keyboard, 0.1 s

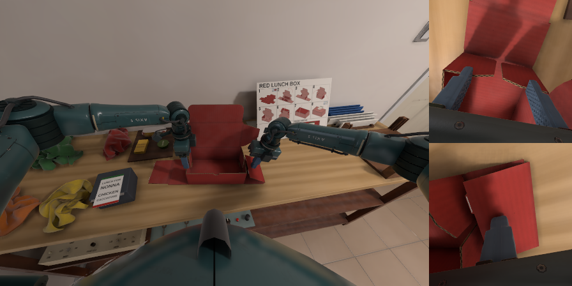R 171 498 382, -23 97 0, 97 23 1, 0. L -112 448 382, 1 100 0, -3 0 100, 72. Base. Head 0 44. Camera 1340, 0 69 72, 100 0 0

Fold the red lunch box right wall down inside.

R> f3
